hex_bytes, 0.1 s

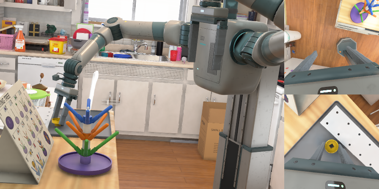R -341 596 1963, -20 97 -16, -65 0 76, 55. L 202 176 1314, 0 100 0, -42 0 91, 128. Camera 1519, 2 22 98, 100 -9 0

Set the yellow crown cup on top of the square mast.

8507907A5800800800A65800800800800800800000
